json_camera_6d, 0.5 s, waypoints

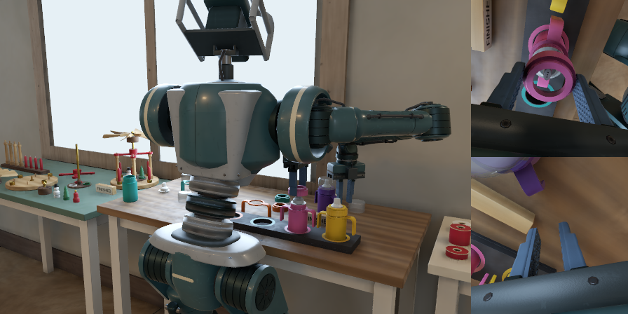R 353 137 1328, -1 98 20, 97 -4 23, 24. L 188 96 1229, 1 98 20, -53 17 -83, 58. Base. Camera 483, 0 -98 -19
{"right": {"position": [0.353, 0.137, 1.328], "rotation": [-0.235, -0.194, 0.952, 0.972, -0.041, 0.231], "gripper": 0.024}, "left": {"position": [0.188, 0.096, 1.229], "rotation": [0.846, 0.092, -0.524, -0.532, 0.172, -0.829], "gripper": 0.058}, "base": [0.000, 0.000, 0.000]}

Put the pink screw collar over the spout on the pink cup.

{"right": {"position": [0.353, 0.137, 1.328], "rotation": [-0.235, -0.194, 0.953, 0.972, -0.041, 0.231], "gripper": 0.024}, "left": {"position": [0.189, 0.123, 1.235], "rotation": [0.846, 0.093, -0.524, -0.532, 0.173, -0.829], "gripper": 0.050}, "base": [0.000, 0.000, 0.000]}
